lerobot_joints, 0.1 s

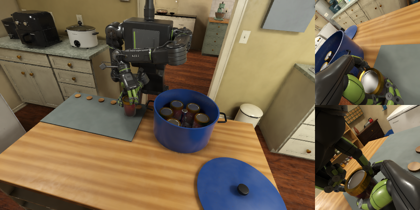R joints -4 7 -58 117 -70 -80 146, 393 -20 76, 87 37 -31, 39 -92 -1, 61, tips 15 9 124, 24 86 125, 6 85 125, -10 43 56, -22 42 51. L joints 92 1 -102 104 69 -110 146, 399 -16 113, 0 2 -100, -72 -70 -1, 63, tips 14 -8 124, 24 -86 125, 5 -86 125, -10 -40 60, -21 -40 55. Torso joints 464. Base. Camera 1049 237 596, -79 -12 -60, -19 98 5
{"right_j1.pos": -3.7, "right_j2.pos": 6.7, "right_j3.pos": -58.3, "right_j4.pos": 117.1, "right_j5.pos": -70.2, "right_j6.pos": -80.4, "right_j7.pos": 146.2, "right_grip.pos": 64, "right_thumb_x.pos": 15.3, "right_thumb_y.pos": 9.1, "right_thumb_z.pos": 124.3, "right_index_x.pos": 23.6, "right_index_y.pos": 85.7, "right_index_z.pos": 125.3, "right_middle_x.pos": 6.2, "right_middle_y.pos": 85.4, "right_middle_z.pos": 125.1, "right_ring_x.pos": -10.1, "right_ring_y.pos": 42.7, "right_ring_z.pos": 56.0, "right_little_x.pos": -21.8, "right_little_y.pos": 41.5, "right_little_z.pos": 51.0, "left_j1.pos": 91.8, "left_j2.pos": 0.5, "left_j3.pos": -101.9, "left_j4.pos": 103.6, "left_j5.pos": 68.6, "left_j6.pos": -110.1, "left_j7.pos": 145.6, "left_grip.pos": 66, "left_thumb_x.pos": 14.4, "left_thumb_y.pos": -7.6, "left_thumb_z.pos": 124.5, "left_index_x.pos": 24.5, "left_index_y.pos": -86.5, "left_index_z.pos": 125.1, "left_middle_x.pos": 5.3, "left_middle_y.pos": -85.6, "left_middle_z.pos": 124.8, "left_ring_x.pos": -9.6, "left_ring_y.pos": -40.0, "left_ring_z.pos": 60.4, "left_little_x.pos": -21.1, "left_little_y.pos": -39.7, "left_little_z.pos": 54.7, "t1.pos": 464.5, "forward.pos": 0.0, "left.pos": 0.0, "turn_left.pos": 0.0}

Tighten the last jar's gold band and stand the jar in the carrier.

{"right_j1.pos": -3.1, "right_j2.pos": 13.1, "right_j3.pos": -57.7, "right_j4.pos": 121.5, "right_j5.pos": -63.2, "right_j6.pos": -73.8, "right_j7.pos": 144.4, "right_grip.pos": 48, "right_thumb_x.pos": 16.5, "right_thumb_y.pos": 40.0, "right_thumb_z.pos": 119.3, "right_index_x.pos": 22.9, "right_index_y.pos": 72.7, "right_index_z.pos": 124.6, "right_middle_x.pos": 6.0, "right_middle_y.pos": 68.5, "right_middle_z.pos": 121.5, "right_ring_x.pos": -10.6, "right_ring_y.pos": 42.2, "right_ring_z.pos": 56.5, "right_little_x.pos": -21.4, "right_little_y.pos": 41.4, "right_little_z.pos": 51.4, "left_j1.pos": 94.4, "left_j2.pos": 6.8, "left_j3.pos": -105.0, "left_j4.pos": 114.0, "left_j5.pos": 58.5, "left_j6.pos": -98.9, "left_j7.pos": 128.1, "left_grip.pos": 51, "left_thumb_x.pos": 18.4, "left_thumb_y.pos": -46.6, "left_thumb_z.pos": 116.5, "left_index_x.pos": 22.5, "left_index_y.pos": -66.5, "left_index_z.pos": 124.1, "left_middle_x.pos": 6.3, "left_middle_y.pos": -66.6, "left_middle_z.pos": 121.8, "left_ring_x.pos": -9.7, "left_ring_y.pos": -40.1, "left_ring_z.pos": 58.3, "left_little_x.pos": -21.1, "left_little_y.pos": -40.7, "left_little_z.pos": 52.7, "t1.pos": 464.5, "forward.pos": 0.1, "left.pos": 0.1, "turn_left.pos": 0.0}
